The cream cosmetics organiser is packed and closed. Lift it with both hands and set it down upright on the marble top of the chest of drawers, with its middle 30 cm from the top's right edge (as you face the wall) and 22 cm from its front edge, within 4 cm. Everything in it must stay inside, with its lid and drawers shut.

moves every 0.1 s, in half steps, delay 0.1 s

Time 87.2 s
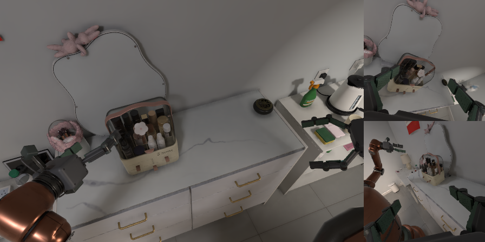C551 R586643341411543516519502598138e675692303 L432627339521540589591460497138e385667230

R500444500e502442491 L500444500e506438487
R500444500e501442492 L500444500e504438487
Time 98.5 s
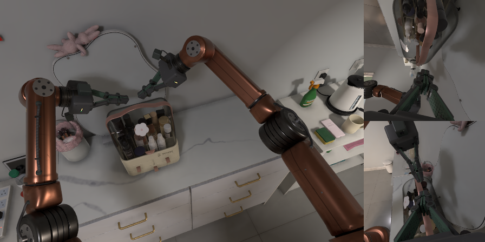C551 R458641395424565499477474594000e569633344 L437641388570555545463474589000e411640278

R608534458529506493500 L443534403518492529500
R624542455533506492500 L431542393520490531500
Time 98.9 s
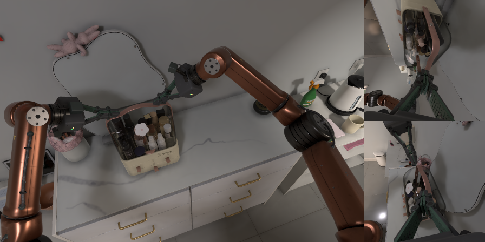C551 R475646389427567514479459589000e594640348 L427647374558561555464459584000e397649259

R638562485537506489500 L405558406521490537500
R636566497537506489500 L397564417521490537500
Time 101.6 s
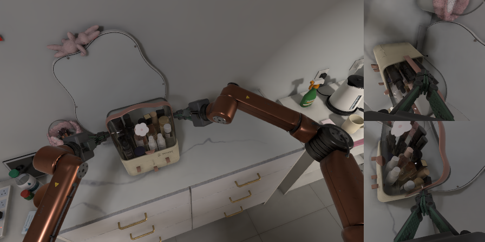C551 R485679403438562548478427565000e608654346 L412680378521562576478427565000e394667243

R476500490 L526500509
R470500489 L534500510
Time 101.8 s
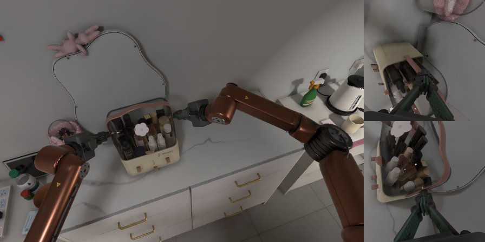C551 R485679403438562549479427565000e608654346 L412680378520562576478427565000e394667243

R463500486 L539500513
R457500486 L546500516
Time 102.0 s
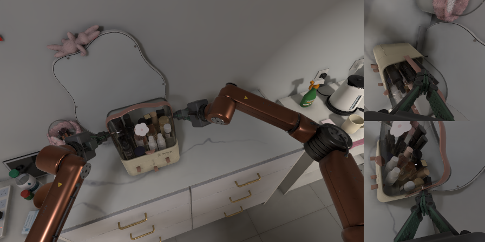C551 R485679403440563550479427565000e607653346 L412680378518563576478427565000e394667244

R456500484
L546500516
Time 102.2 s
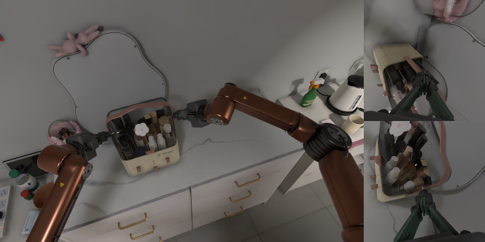C551 R485679403441563551479428565000e606653346 L412679378516563576478428565000e394667244

hold
hold
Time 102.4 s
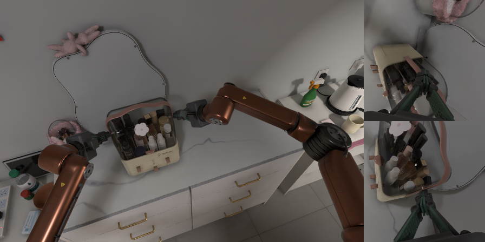C551 R485679403441563551479428565000e606653346 L412679378516563576478428565000e394667244

R456492484 L546492516
R456484484 L546484516
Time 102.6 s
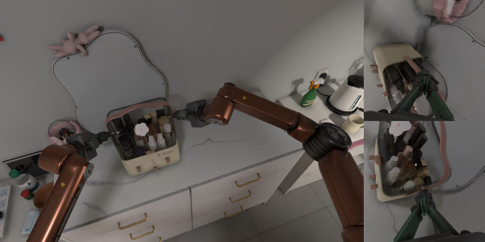C551 R485679402441563551479428565000e606653346 L412679378516563576478428565000e394667244

R456474484 L546474516
R456462484 L548462516505510493500
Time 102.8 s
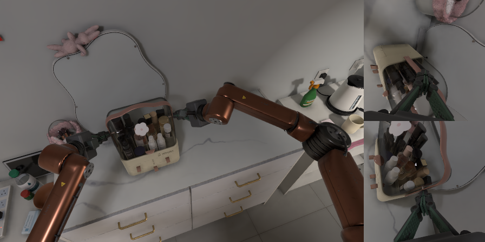C551 R485679403442564551478428566000e606652346 L412679379516564575478428566000e394666245

R458450479 L547450512
R459440475 L548440509
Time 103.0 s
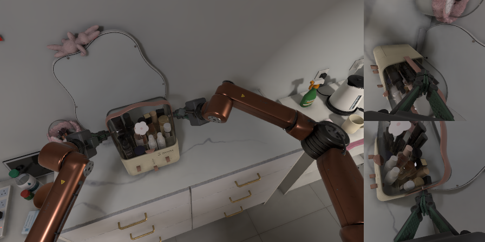C551 R485679404443565550478429567000e605651346 L412679379516565574478429567000e394666245

R458430471 L547430510
R460424469 L548426507
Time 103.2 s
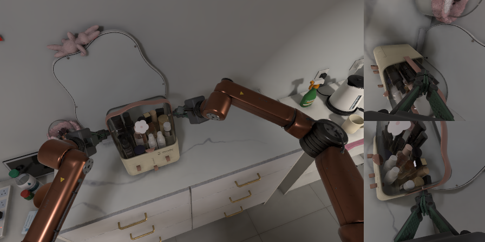C551 R484677405444566550477430567000e604649347 L412676380515566574478430567000e394664246

R461430466 L548436507
R462440468 L548446509
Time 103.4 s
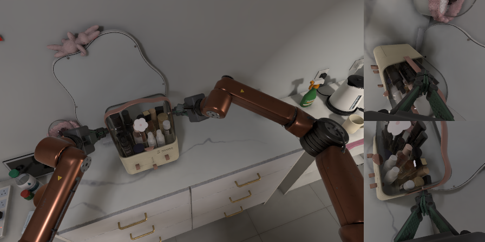C551 R484674404444566550477429567000e604648347 L412673379515566574478429567000e394662247

L547456510
R460458469
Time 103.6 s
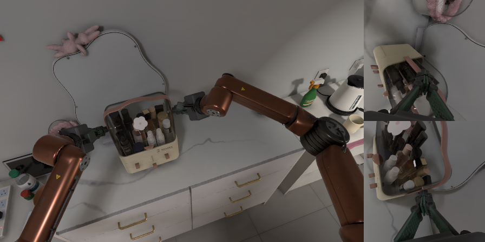C551 R484672405444566550477429567000e604647347 L412672379515566574478429567000e394662247

hold
L548468507
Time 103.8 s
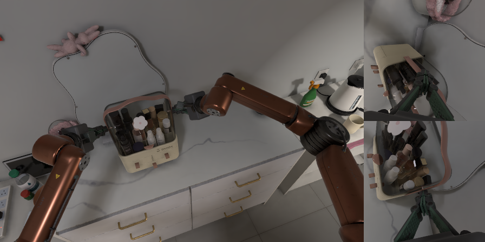C551 R484672405444566550477429567000e604647347 L412671379515566574478429567000e394661247

hold
hold
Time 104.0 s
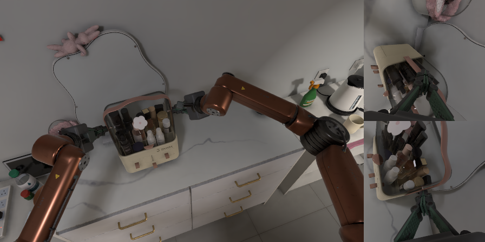C551 R484672405444566550477429567000e604647347 L412671379515566574478429567000e394661247

R464466468 L550470509
R468464469 L555470510
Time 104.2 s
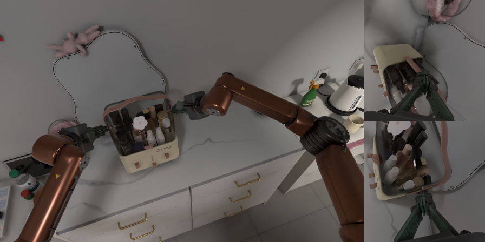C551 R484672405444566550477429567000e604647347 L412671379515566574478429567000e394661247

R479464473 L565470512
R494464479 L581470518
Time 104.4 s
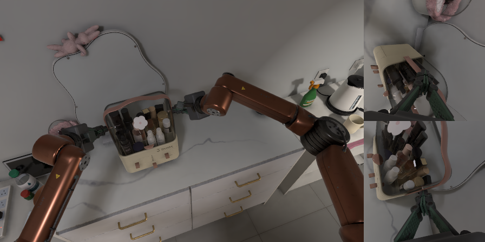C551 R485672405444566550477429567000e604647347 L413671380515566574478429567000e394661247

R518464487 L604470526
R541466492 L628470531
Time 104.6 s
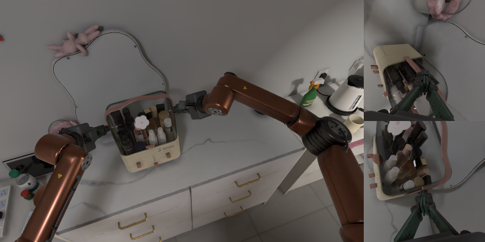C551 R488672406444566550477429567000e607647347 L415671380515566574478429567000e394662249

R567464502 L654468539
R585464507 L673468545
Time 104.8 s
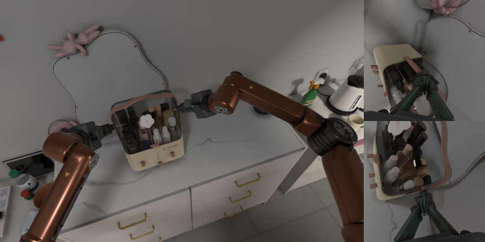C551 R494672407444566550477429567000e612648346 L422672383515566574478429567000e396663252

R600464512 L686468549
R606464515 L694468550
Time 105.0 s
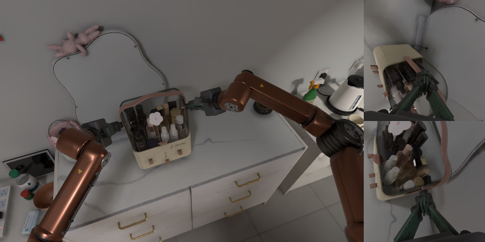C551 R504672410444566550477429567000e620648344 L432672386515566574478429567000e399664258

R609464517 L698468549
R609464519 L698466549
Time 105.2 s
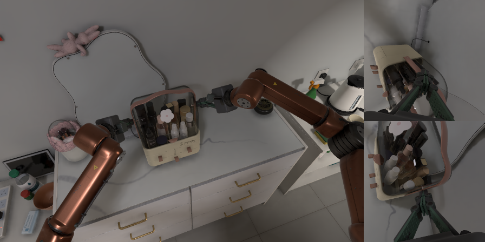C551 R515672414443565550477429567000e629649341 L443672389515566574478429567000e403665264

R609464519 L698466549
R609464519 L698466549
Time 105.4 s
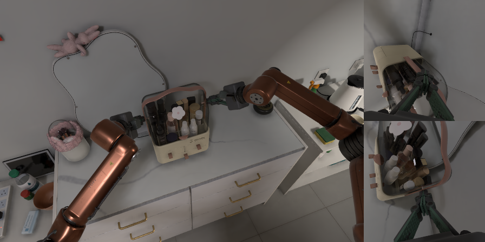C551 R526672417443565550477429567000e636649338 L454672393515566574478429567000e408665271

R610466520 L700466547
R610466520 L700466547
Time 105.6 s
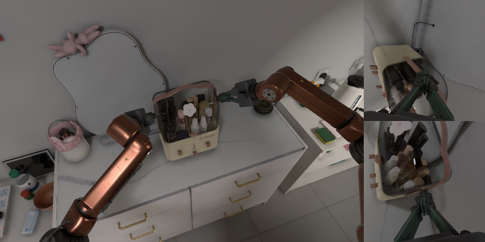C551 R538672420443565550478429567000e642649335 L465672397515566574478429567000e414666277

R610466520 L699466545
R610466520502490512500 L699466545
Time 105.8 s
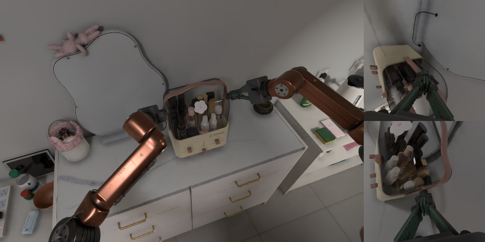C551 R549672423443565550478429567000e648650331 L476672400514566574478429567000e421665284

R608466523 L697466543
R604468522 L695466541
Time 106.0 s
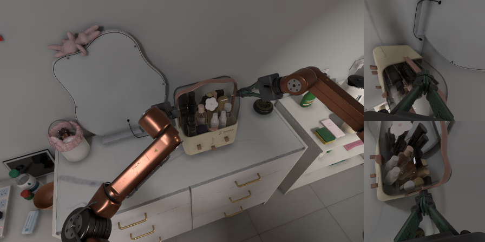C551 R560672426443565550478429567000e652650328 L487672404514566574478429567000e428665289

R595472521 L688468537
R584476517 L677472534
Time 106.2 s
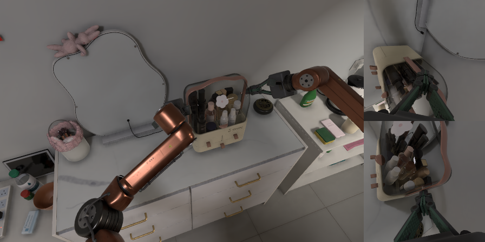C551 R571672430443565550478429567000e655651326 L498672407514566574479429567000e436664295

R567480512 L660476528
R548486507 L642482523
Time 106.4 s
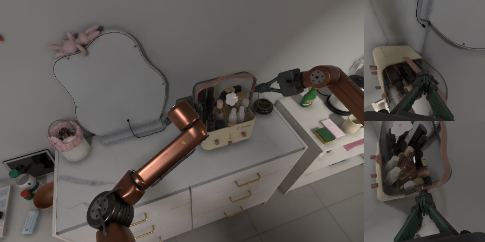C551 R580672432443565550478429567000e657651324 L507673410514566574479429567000e443663298

R527490501 L621486514
R505494495 L601488508
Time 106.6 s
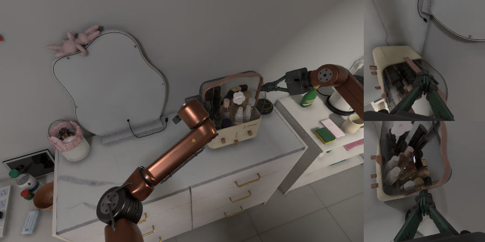C551 R586674434443565550478429567000e658652323 L513675412514566574479429567000e448663300

R486496490 L582490501
R473498485 L567492498
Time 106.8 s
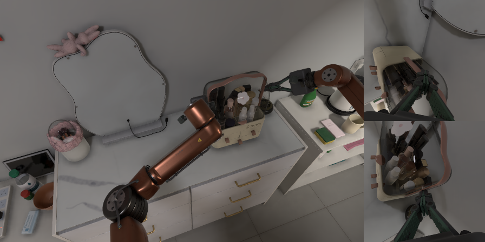C551 R590676435443565550478429567000e659653322 L516676413514566574479429567000e450664301

R462498483 L558494495
R458500481 L552494495
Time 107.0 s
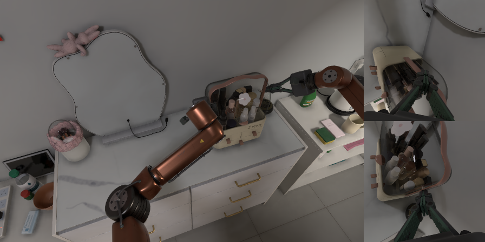C551 R591678435443565550478429567000e659654322 L517679413514566574479429567000e451665301

R458498483 L546494494
R460500483502488510500 L539500493
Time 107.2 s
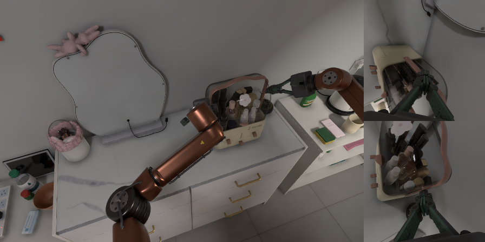C551 R591679435443564551479428566000e659655321 L518679413515565575479428566000e451666301

R463502488 L533502494
R466502492 L528502495
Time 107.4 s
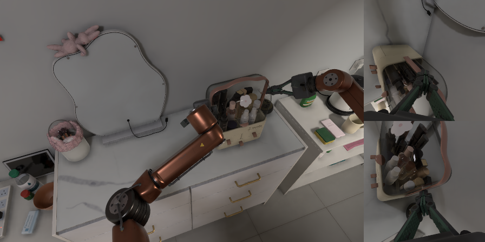C551 R592679434442563551479428566000e660656321 L518679412516563576479427565000e450668300

R466502494 L526502497
hold
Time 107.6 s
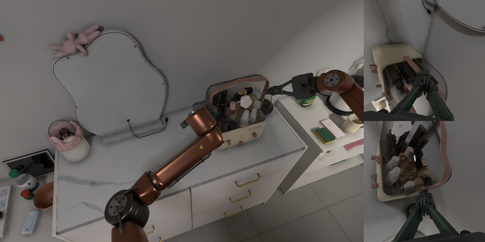C551 R592679434440563550479427565000e659656321 L518679412517562576479427565000e450668299

hold
hold
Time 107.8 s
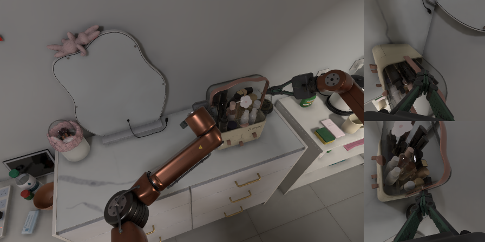C551 R592679434440563550479427565000e659657321 L518680412518562576478427565000e450669299

R486500499499494504540 L507498493501506496540
R508496501499494504540 L487494482501506496540
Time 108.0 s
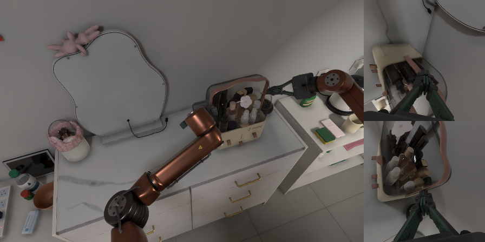C551 R592679434440562550479427565000e659657321 L518680412518562576478427565000e449669299

R539482493499494504540 L466480458501506496540
R572466481498496502540 L443464433501502496540
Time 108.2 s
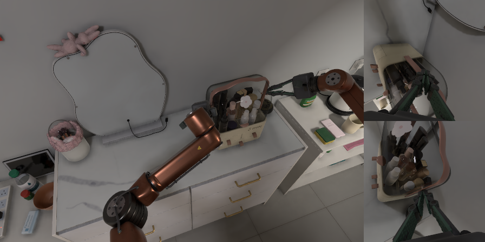C551 R592679434438562548479428565020e659657321 L518679410520562576479427565011e447670298

R595444462500498500539 L437446410500500498540
R597432441 L455434397500500498540
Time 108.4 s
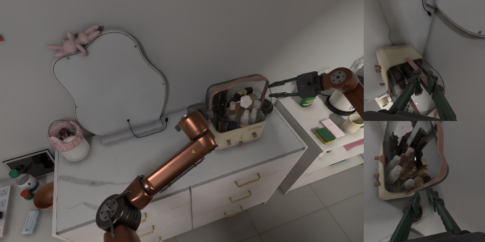C551 R599676433437562548478427565039e662656319 L512676404521561576478427565029e441670295

R589428431 L470430392
R578432425 L480432394
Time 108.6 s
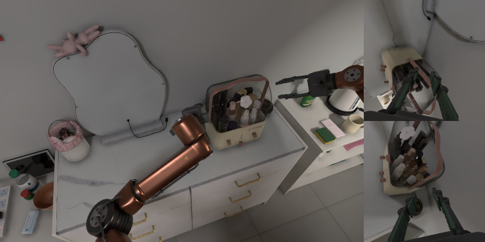C551 R606671428438562548478427565058e667652314 L510671396521561576478427564047e436670293

R559442436e548466442 L486444411
R542458450 L489458431
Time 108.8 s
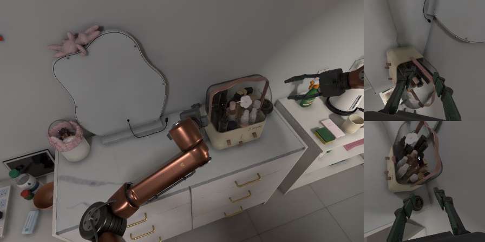C551 R612666422438562548478427565060e672649309 L509666388521561577478427564060e432669291

R523474471 L492476459
R512488486
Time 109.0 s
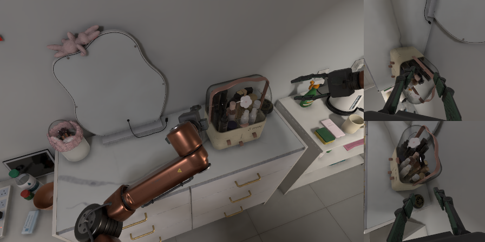C551 R614664419438562548478427565060e673648307 L508664385521561576478427564060e431668290

hold
hold
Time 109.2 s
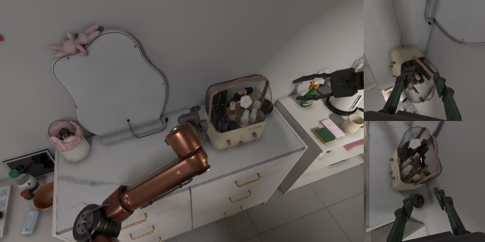C551 R615663419438562548478427565060e674647305 L508663384521561576478427565060e430668290

hold
L500498498
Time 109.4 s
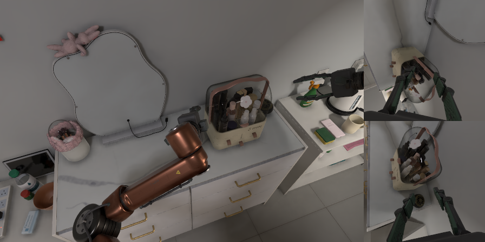C551 R615663418438562548478428565060e674647305 L508663383521561576478427565060e430667290

hold
hold
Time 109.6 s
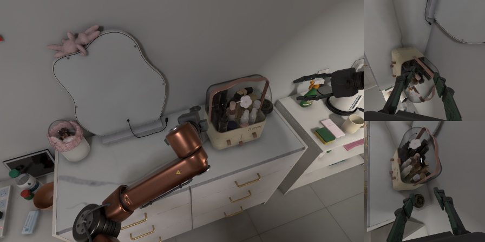C551 R615663418438562548478428565060e674647305 L508663383521561576478427565060e430667290

hold
hold
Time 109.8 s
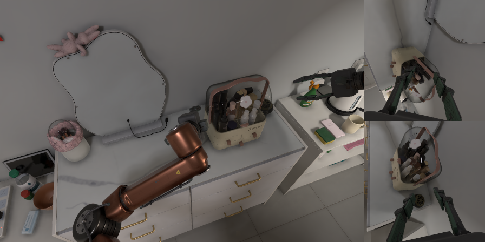C551 R615663418438562548478428565060e674647305 L508663383521561576478427565060e430667290

hold
hold
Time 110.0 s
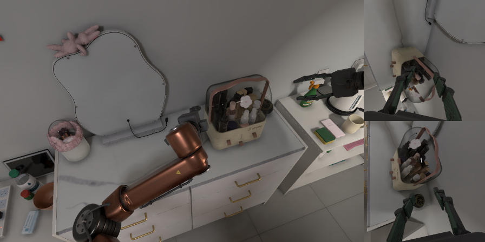C551 R615663418438562548478428565060e674647305 L508663383521561576478427565060e430667290

done
